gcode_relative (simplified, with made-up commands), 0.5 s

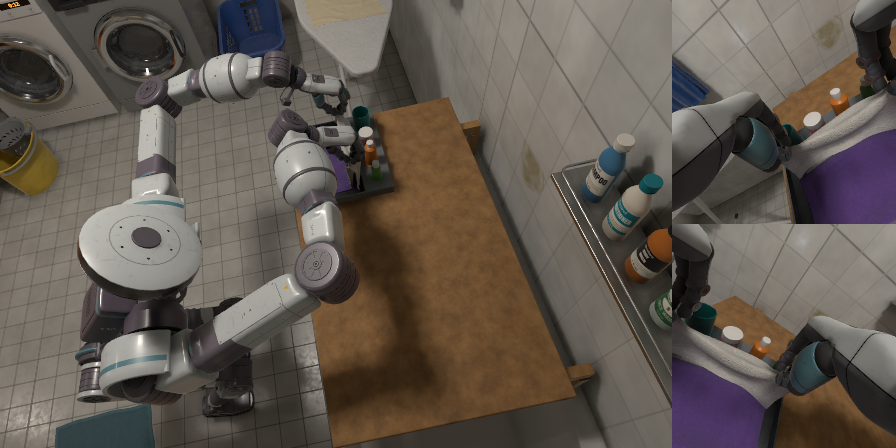R 705 349 147, 20 -1 -98, 98 0 20, 0, tips 22 47 153, 30 67 155, 6 65 154. L 701 550 145, 17 1 -98, -98 1 -17, 0, tips 23 -50 151, 29 -71 154, 6 -69 153. Base. Camera 634 -537 1268, -1 51 -86, 98 -18 -12

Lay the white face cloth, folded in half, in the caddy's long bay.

T1 G91 G1 X-59.8 Y-0.1 Z-45.5 A-0.2 B-6.8 C0.1 S0.3
T2 G91 G1 X-62.9 Y-0.9 Z-45.2 A0.3 B-6.9 C0.2 S0.0
